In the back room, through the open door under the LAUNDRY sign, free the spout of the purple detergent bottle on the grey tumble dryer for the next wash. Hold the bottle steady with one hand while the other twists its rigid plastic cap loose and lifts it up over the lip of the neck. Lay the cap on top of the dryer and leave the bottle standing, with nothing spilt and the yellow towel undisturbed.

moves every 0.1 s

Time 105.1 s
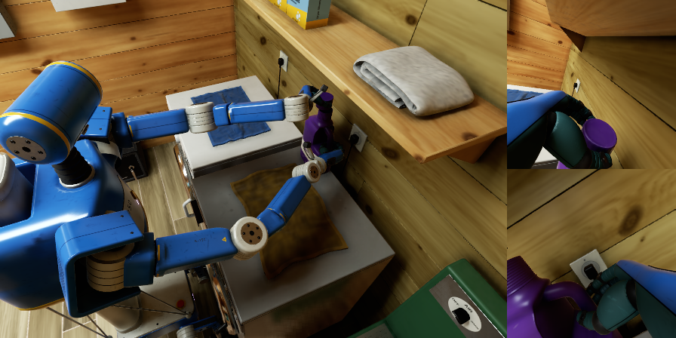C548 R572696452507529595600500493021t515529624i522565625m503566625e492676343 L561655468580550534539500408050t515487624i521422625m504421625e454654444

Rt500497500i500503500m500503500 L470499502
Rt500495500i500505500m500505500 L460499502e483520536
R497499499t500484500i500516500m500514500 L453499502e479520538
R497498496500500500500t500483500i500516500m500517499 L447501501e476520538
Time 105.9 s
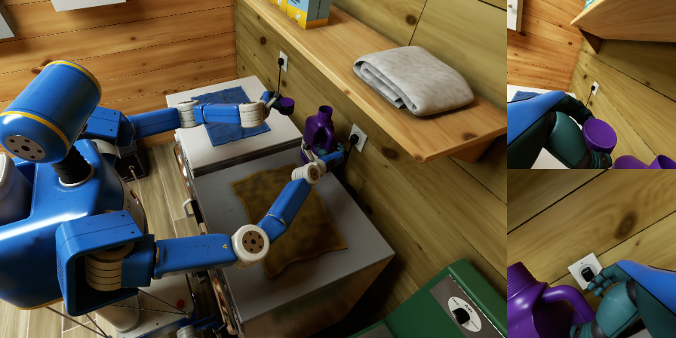C548 R571694447507529595600500493059t515510624i522584625m504584625e494677337 L526663469580550533538500408050t514487624i521422625m504421625e437672471

R495491473 L476547500
R493489472 L485552499e481531505
R489488473t501499500 L491553499e483528502
R485487474 L495554500
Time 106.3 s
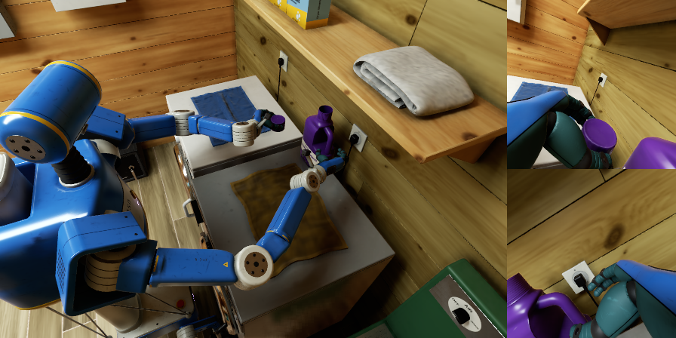C548 R568690437507529595600500493060t515510624i521584625m504584625e496679324 L521684470580550534539500408050t514487624i521422625m504421625e429684474

R483488477 L498554499e486537489
R483489481 L499554499e486545480
R485490485 L499554499e484549473
R489493490 L499553500e483546471
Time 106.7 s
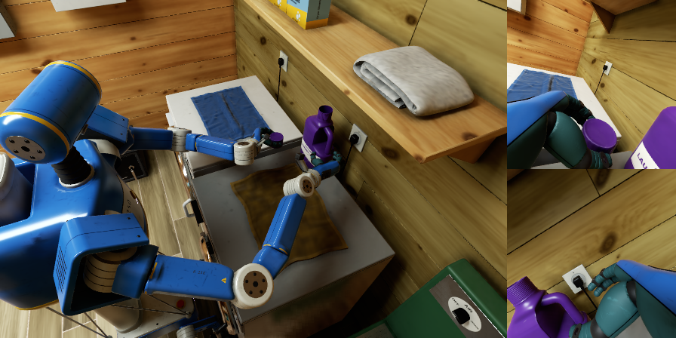C548 R562686429507529595600500493060t515509624i521584625m504584625e495680313 L521706469580550533539500408050t514487624i521422625m504421625e422701467

R493495493 L499551500e485534477
R495497497 L499545500e489521486
L499538500e492512492
L499529501
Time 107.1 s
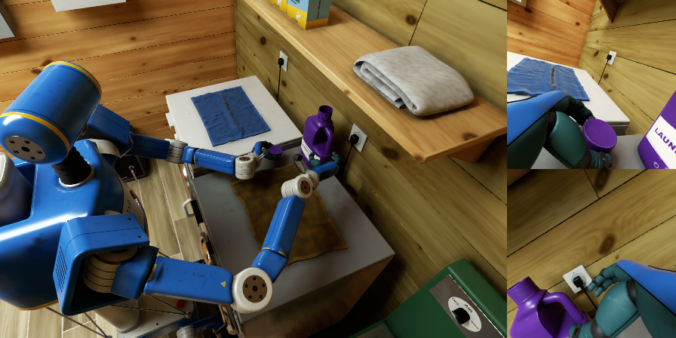C548 R561686428507529595600500493060t515509624i521584625m504584625e495680310 L521724470580550534539500408050t514487624i521422625m504421625e417711461

L498521500
L499513500
L499509500
hold
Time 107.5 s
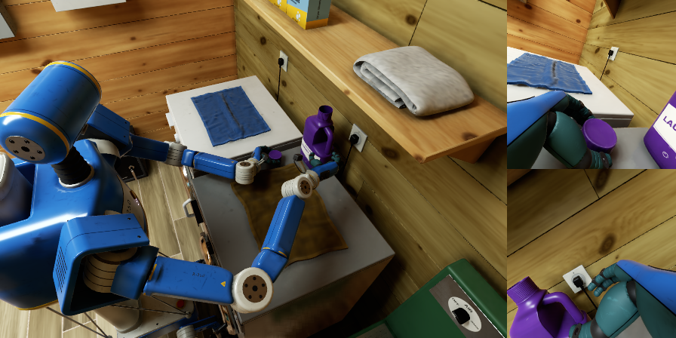C548 R561686428507529595600500493060t515509624i521584625m504584625e495680310 L521730470580550534539500408050t514487624i521422625m504421625e416713459

hold
hold
L499500500
hold
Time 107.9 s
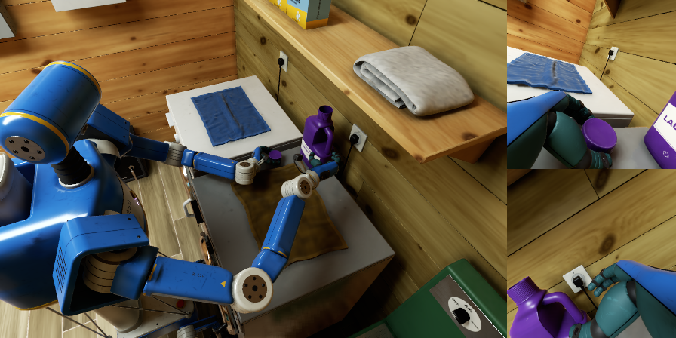C548 R561686428507529595600500493060t515509624i521584625m504584625e495680310 L521730470580550534539500408050t515487624i521422625m504421625e416713459

R501499501
R502500502
R502500502
hold
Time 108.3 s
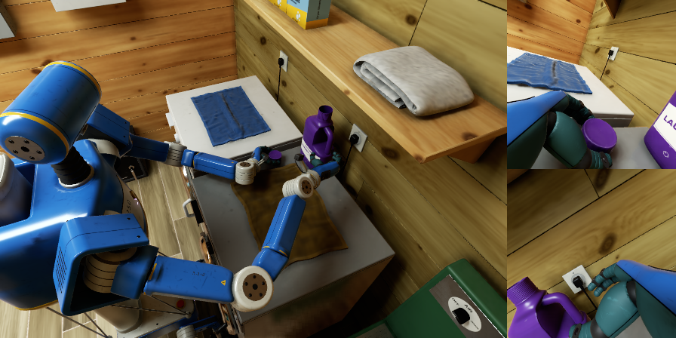C548 R562686429507529595600500493060t515509624i521584625m504584625e495680311 L521730470580550534539500408050t515487624i521422625m504421625e416713459

R499499500
hold
hold
L499498500t501482497i500512498m500506499
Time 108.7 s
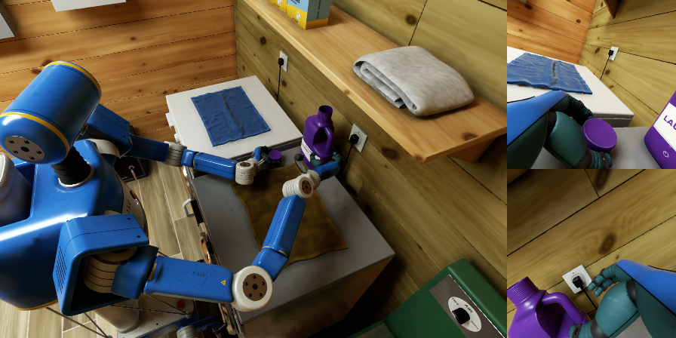C548 R561686429507529595600500493060t515509624i521584625m504584625e495680311 L521730469580550534539500408050t515487624i521422625m504421625e416713459

Lt500497500i500502500m500501500
L499497500t500502500i500498500m500498500
Lt500503500i500496500m500496500
Lt500507500i500492500m500492500
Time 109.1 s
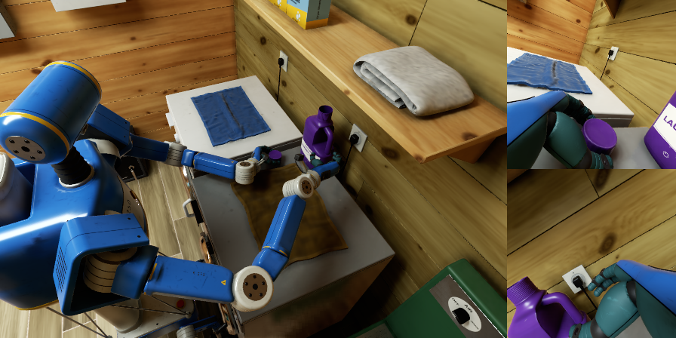C548 R562686429507529595600500493060t515509624i521584625m504584625e495680311 L521729470580550534539500408057t514491624i521418625m504418625e416713459

Lt501515500i500483500m500484500
L498495500t501511500i500487500m500488500
L498491499i500494500
L496484499
